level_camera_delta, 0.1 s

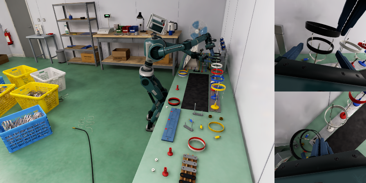R 779 615 1891, 29 87 -41, -78 -4 -62, 4. L 791 688 1936, 79 9 -61, -61 -1 -79, 110. Base. Camera 887, -3 47 88, 100 6 0

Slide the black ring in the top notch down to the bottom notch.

R506505488500501500496 L529501479 B500500500
